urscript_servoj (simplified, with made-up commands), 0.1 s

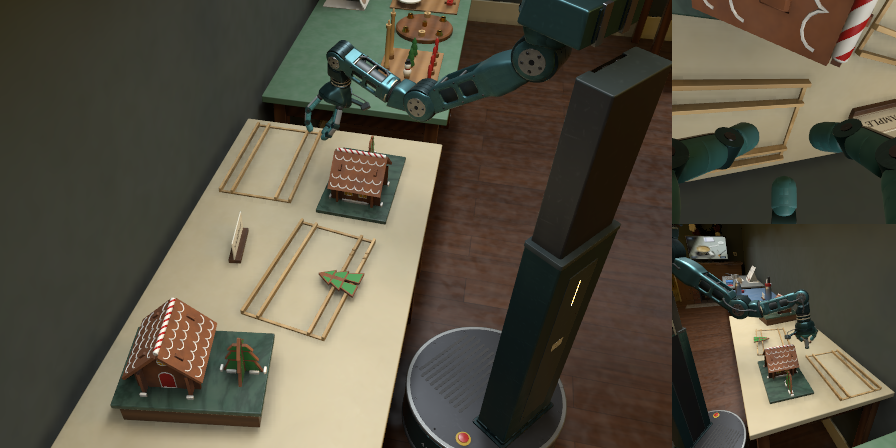R joints -17 45 62 -12 -98 -90, 611 208 185, 2 50 -86, -30 83 47, 40, tips 0 -28 152, 25 14 152, -25 14 152. Torso joints 812. Base. Camera -665 1169 1284, 58 -46 -68, -62 -78 0
servoj([-0.2897, 0.7920, 1.0879, -0.2043, -1.7182, -1.5636])
rq_move(185)
set_thumb([0.000, -0.028, 0.152])
set_index([0.025, 0.014, 0.152])
set_middle([-0.025, 0.014, 0.152])
set_torso([0.812])
set_base([0.000, 0.000, 0.0000])

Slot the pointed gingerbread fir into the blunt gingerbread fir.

servoj([-0.3504, 0.7731, 1.0802, -0.0798, -1.7694, -1.1531])
set_thumb([0.000, -0.029, 0.152])
set_middle([-0.024, 0.015, 0.152])
